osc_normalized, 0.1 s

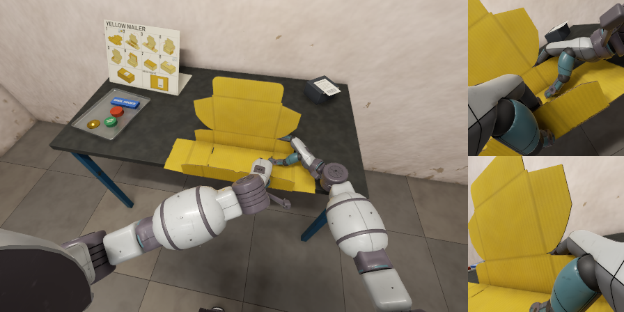R 674 -36 812, 8 86 -51, 90 16 41, 57, tips 25 22 153, 30 100 155, 5 98 154. L 522 -8 814, 17 -1 -98, -98 2 -17, 0, tips 23 -48 153, 30 -65 154, 7 -65 154. Base. Head 11 54. Camera 123 14 1519, 57 12 -81, 20 -98 0

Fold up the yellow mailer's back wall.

[-0.004, 0.000, 0.001, 0.000, 0.000, 0.000, -0.05, -0.006, -0.007, 0.001, 0.000, -0.007, -0.005, 0.000, 0.000, 0.000, 0.000, 0.000, 0.000, 0.000, 0.000, 0.000, 1.00, -0.010, 0.045, 0.025, 0.000, -0.033, 0.020, 0.000, -0.022, 0.015, 0.000, 0.000, 0.000, 0.000, 0.000]
